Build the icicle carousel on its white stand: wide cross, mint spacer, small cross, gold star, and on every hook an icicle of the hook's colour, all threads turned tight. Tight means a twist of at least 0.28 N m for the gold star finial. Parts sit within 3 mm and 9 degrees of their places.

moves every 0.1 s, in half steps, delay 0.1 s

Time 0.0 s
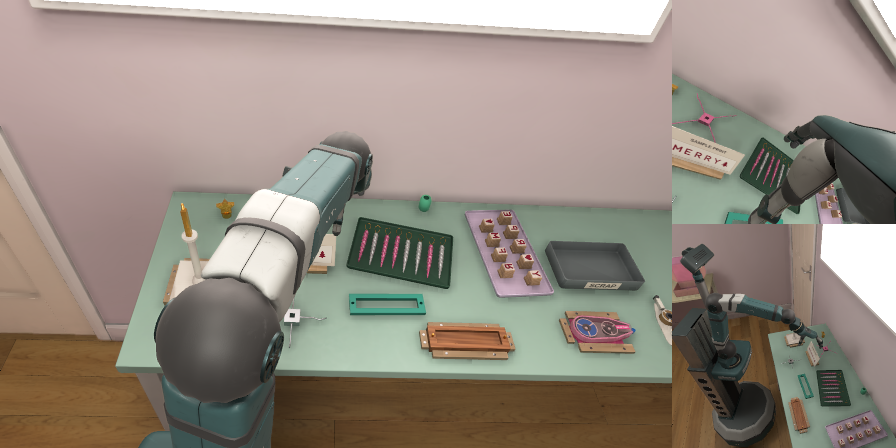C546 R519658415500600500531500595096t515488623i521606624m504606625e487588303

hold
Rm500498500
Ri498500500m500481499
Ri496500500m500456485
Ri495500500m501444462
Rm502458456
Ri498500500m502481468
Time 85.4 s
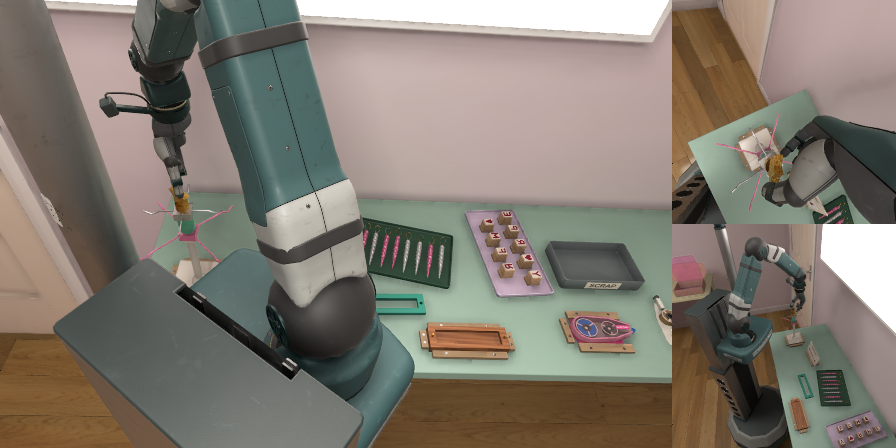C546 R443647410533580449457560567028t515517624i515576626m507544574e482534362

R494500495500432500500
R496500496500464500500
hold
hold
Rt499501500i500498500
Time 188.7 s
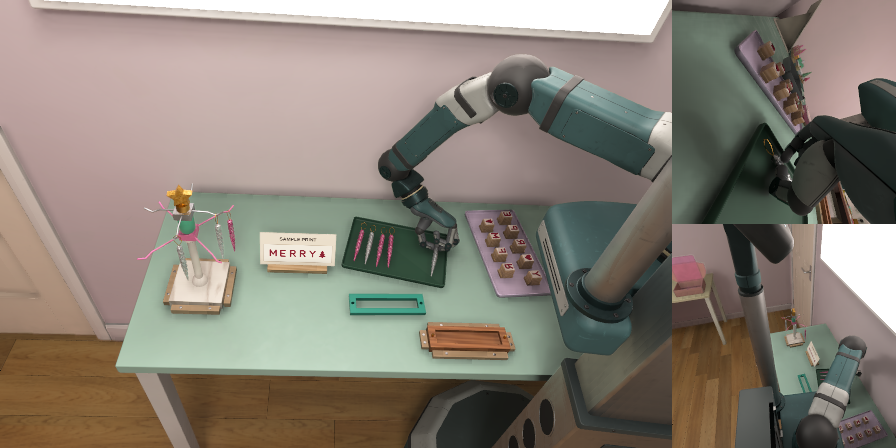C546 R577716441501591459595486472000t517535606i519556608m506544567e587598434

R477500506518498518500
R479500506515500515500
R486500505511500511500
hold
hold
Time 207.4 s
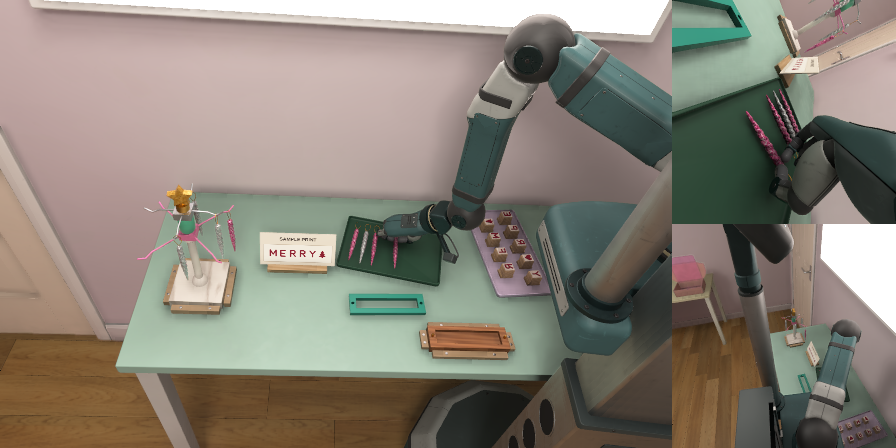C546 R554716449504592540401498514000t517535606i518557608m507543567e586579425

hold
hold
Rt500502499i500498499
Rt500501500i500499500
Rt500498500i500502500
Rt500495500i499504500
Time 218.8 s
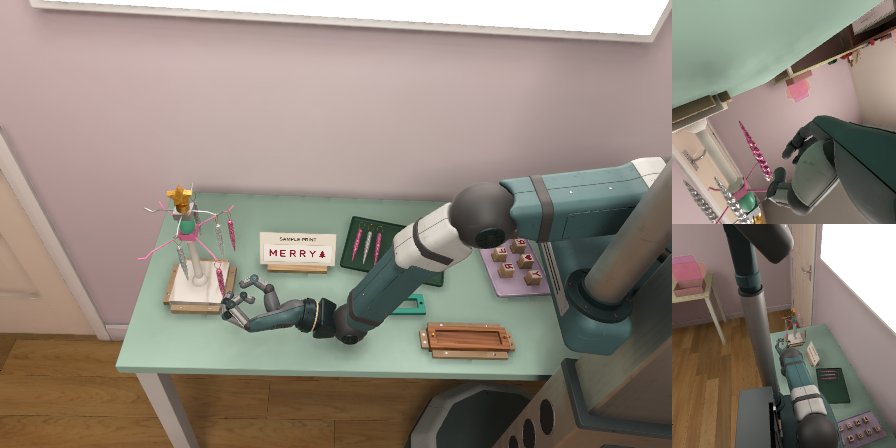C546 R467687388428461557435508424007t517531607i518563608m506543574e567623379

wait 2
R513494511492500495500t500502500
R528490523483500492500t500503499i500497499m500500499
R539484536475500490500t500501500i500499500m500500501
R548482545471502485500t500502499i500498499m500500499
R552482547467504485500t500503499i500497499m500500497
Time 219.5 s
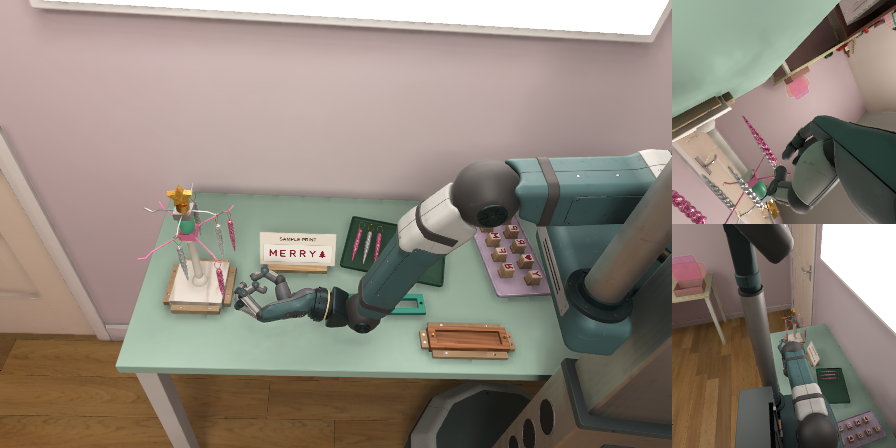C546 R475685395426477563435501424004t518533606i518561608m506543574e566610382

R554484549465504485500t500500499i500499500m500501500
R553484551465506487500t500501499i500497499m500500499
R553486551467508487500t500499501i500501501m500500502
R554488549467510487500t500499501m500500502
R556490549467510487500
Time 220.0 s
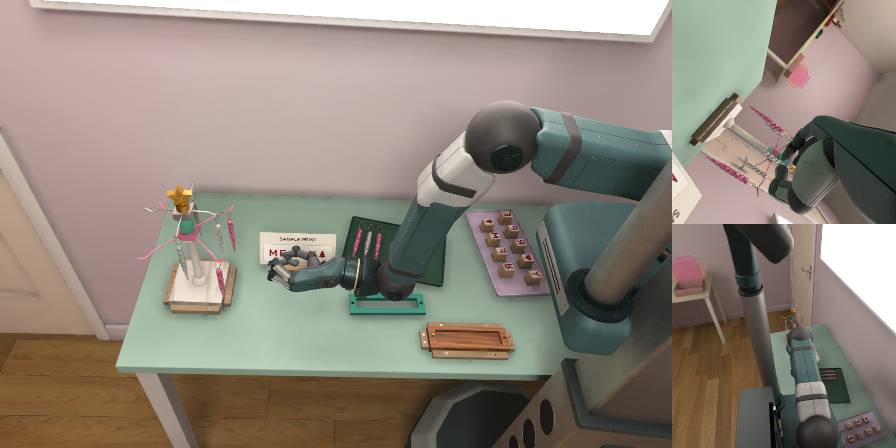C546 R489682408429509569430486430003t518534606i518560608m506543573e568591389

R556494549467512487500
R554496549467514489500
R554498547469514489500
R554500545469516489500
R556504545469516489500
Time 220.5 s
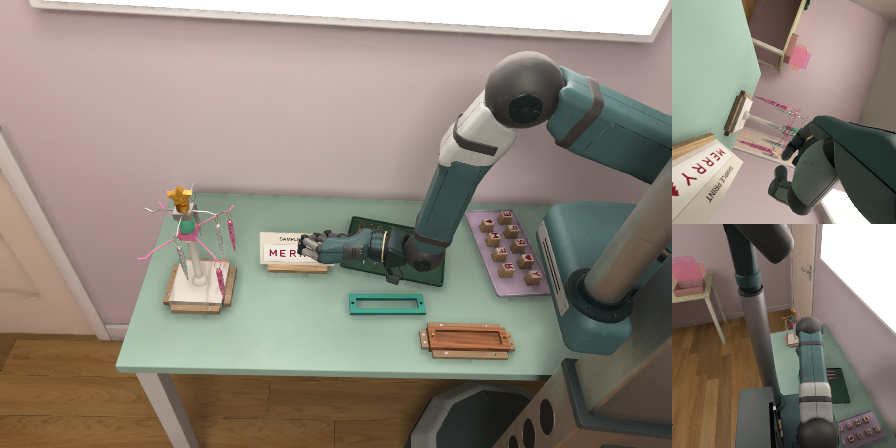C546 R505682420440538570420475445004t517534606i518561608m506544574e573579397

R556506547469518489500
R554508545471518489500
R554510545471520489500
R554512545471522489500
R554514545471522489500
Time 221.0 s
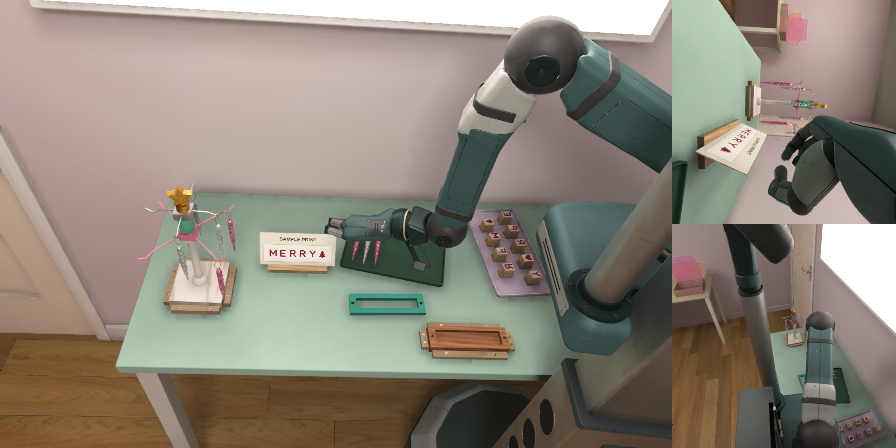C546 R520686431457562565410471468004t517533606i518561608m506544574e579571405

R552516545473522491500
R550518547473524491500
R550522547473524491500
R550524547475524492500
R548530547475526492500
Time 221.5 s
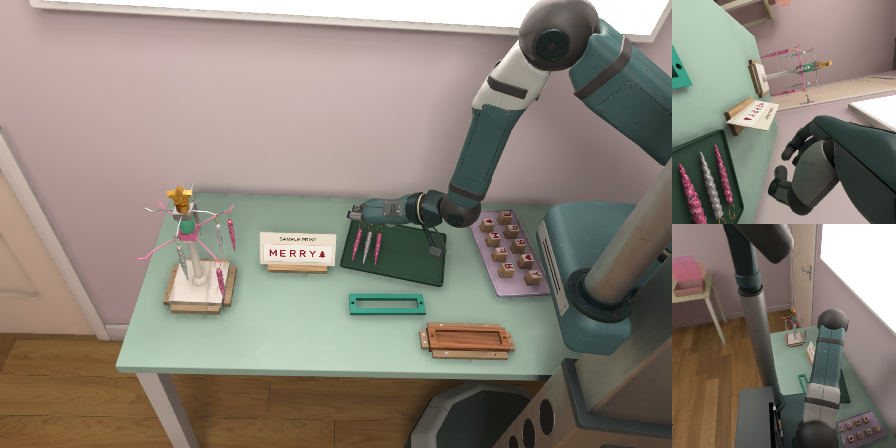C546 R534692443476580554404474496004t517533606i518561608m506544574e584568414

R546538546477526492500
R537550538480520494500
R526558526486514497500
R515552515494508497500
R505540507
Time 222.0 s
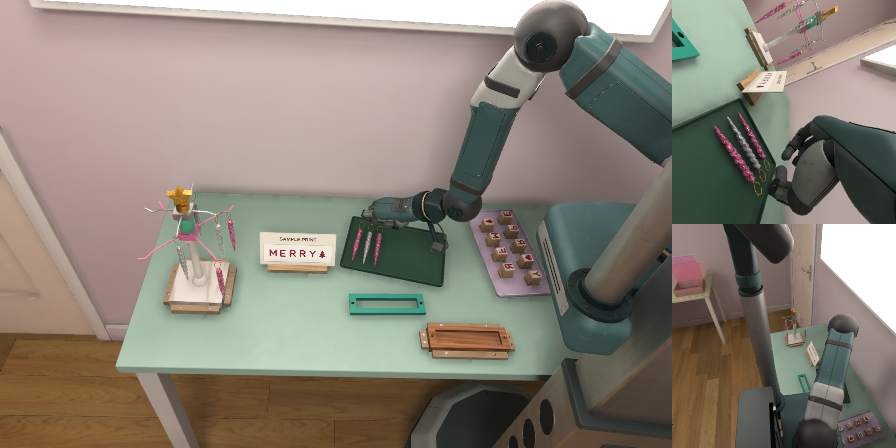C546 R543706451488589544403479516004t517533606i518561608m506544574e585575422

R502522500
R502506500500500500500
hold
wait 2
R500514498t500498500i499502500
R502526496498500500500
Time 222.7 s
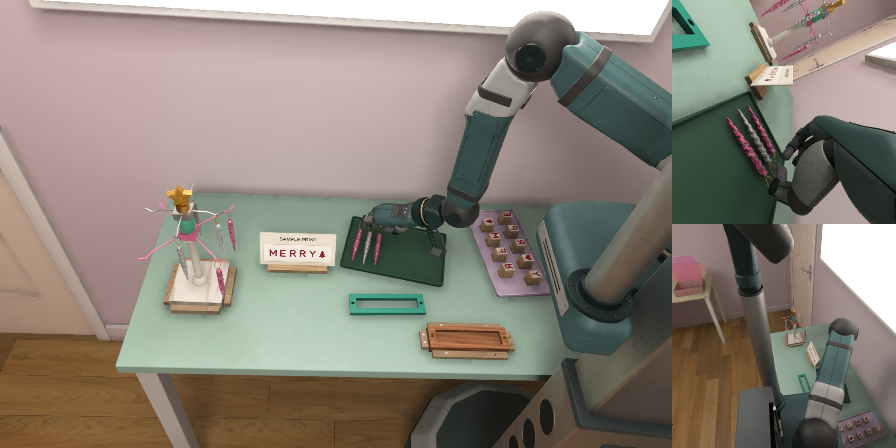C546 R543709451488589544403479516004t517533606i518561608m506544574e584579423

R502528496i500501500
R500522498
R502520500
R502518500
hold
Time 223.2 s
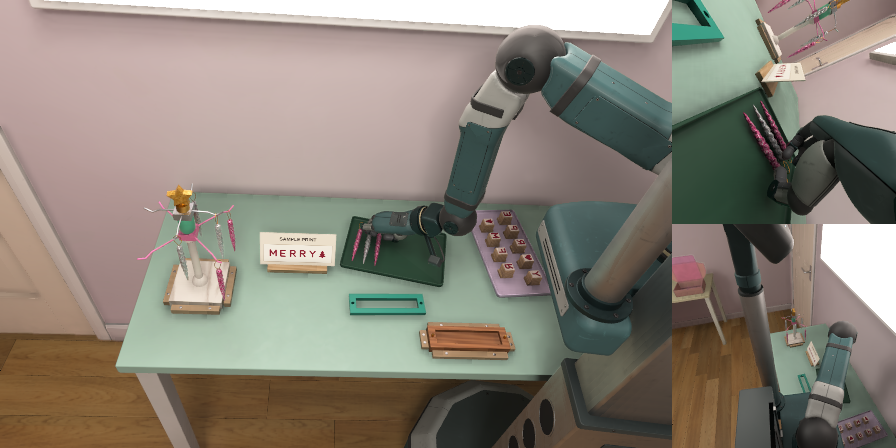C546 R544715450489589543403480516006t517532606i518562608m506544574e582585424

R500502500500500502500
hold
R500500500
hold
hold
R500500500
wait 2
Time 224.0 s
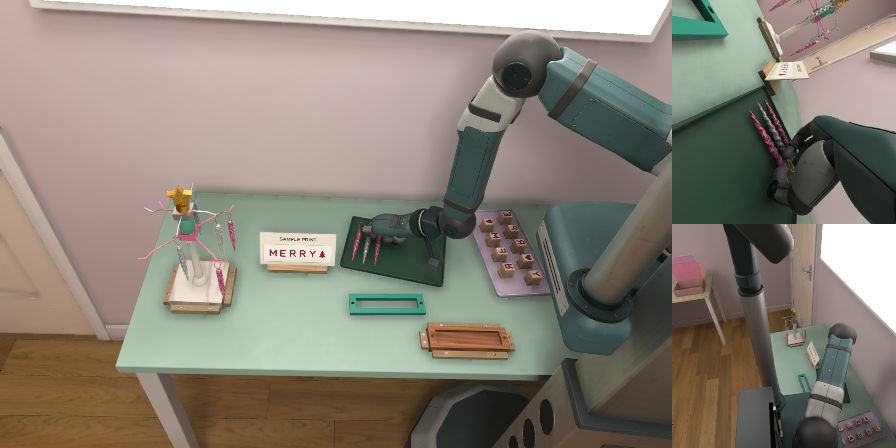C546 R543716450488589543404479516006t517532606i518562608m506544574e582586424

R500502500
hold
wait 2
Rt500505500i500495500
hold
Ri500495500
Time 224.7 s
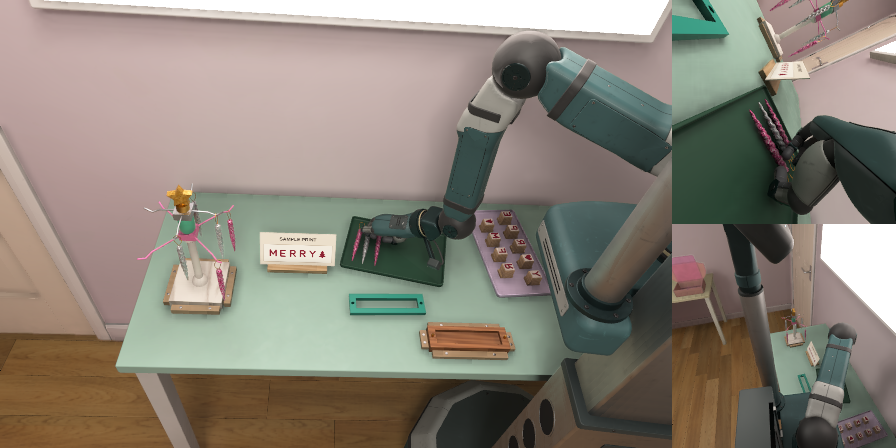C546 R543717450488589543404479516001t517535606i518559608m506544574e582586424

Ri501494500
Rt500498499i500498498m500500499
Rt501500498i501497497m500500497
hold
Rt501504499i501497499m500500497
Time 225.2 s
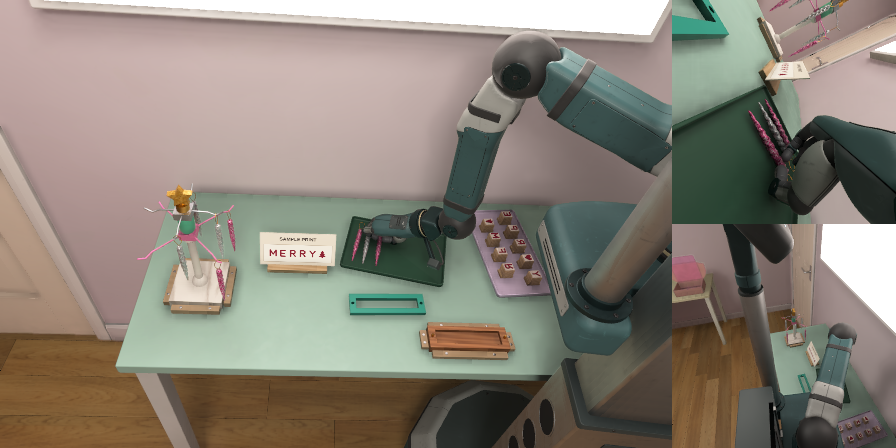C546 R543717450488589543404479516001t518534606i519557607m507544572e582586424

Rt500503499m500500497
Rm500500497
Ri500497499m500500497
Rm500500497
R504500500498500498500
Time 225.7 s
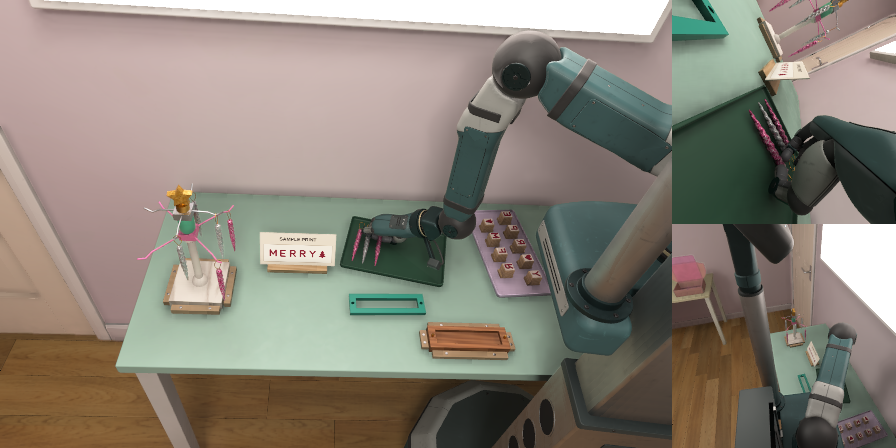C546 R543717450488589543404479516001t518534606i519557608m507544568e582586424

R510498499497500492500
R516496498493500485500
R520496498492500481500
R522498498490500479500
R520500498490500481500
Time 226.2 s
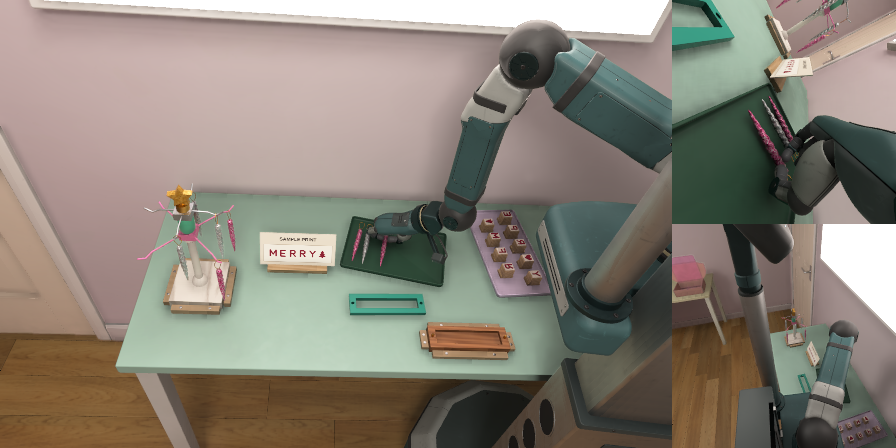C546 R548716449500593537402493517001t518534606i519557608m507544566e584580424

R516500498493500485500
hold
hold
R500500500500500500500
hold
Rt500502499i500498499
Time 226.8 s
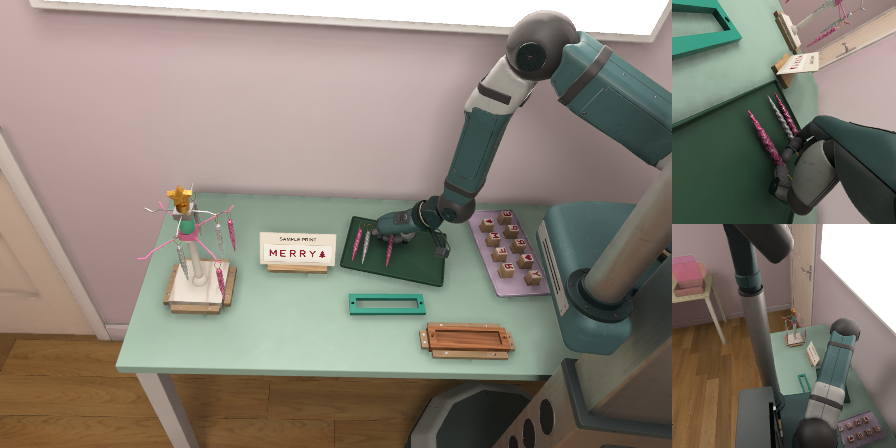C546 R551716449506594534401500517001t518534606i519557608m507544566e585578424

Rt500501500i500499500
Rt500498500i500502500
Rt500496500i500504500
Rt500496500
Rt500499500i499504500m500500504
